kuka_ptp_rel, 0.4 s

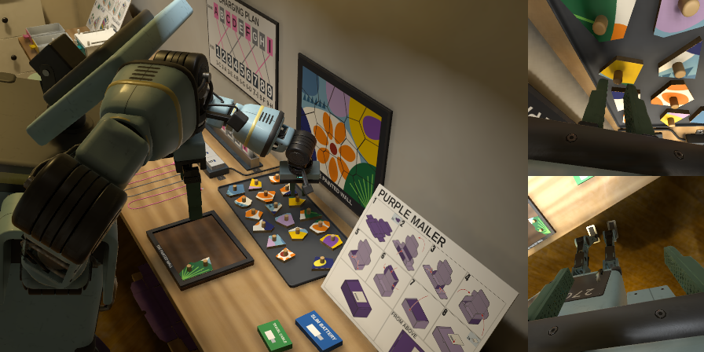R joints 3 136 59 123 147 -91 63, 256 -201 1294, 0 0 -100, 0 -100 0, 110. L joints 94 31 -103 56 70 -74 -71, 615 377 852, 9 36 -93, -97 24 0, 21. Torso joints 483. Base. Camera 188 -1056 1873, 19 82 -54, 97 -22 0

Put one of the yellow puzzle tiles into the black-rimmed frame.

L: PTP_REL {A1 -2.18, A2 -1.20, A3 0.17, A4 -2.62, A5 -0.63, A6 1.93, A7 -0.40}
